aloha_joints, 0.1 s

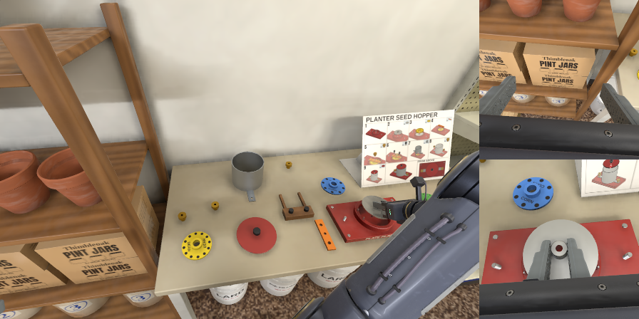R joints 77 21 -5 97 70 44 60, 283 -675 952, 71 -21 -67, -28 -96 0, 20. L joints 33 -31 -9 130 41 44 91, 329 341 1138, 80 -17 -57, -23 -97 -4, 110. Torso joints 525. Base. Camera 48 -36 1549, 70 -31 -64, -41 -91 0
[0.584, -0.543, -0.155, 2.273, 0.717, 0.759, 1.590, 1.00, 1.343, 0.366, -0.085, 1.687, 1.230, 0.775, 1.053, 0.18, 0.525, 0.000, 0.000, 0.000]

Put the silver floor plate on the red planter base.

[0.584, -0.543, -0.155, 2.273, 0.717, 0.759, 1.590, 1.00, 1.350, 0.372, -0.082, 1.698, 1.245, 0.773, 1.030, 0.00, 0.525, 0.000, 0.000, 0.000]
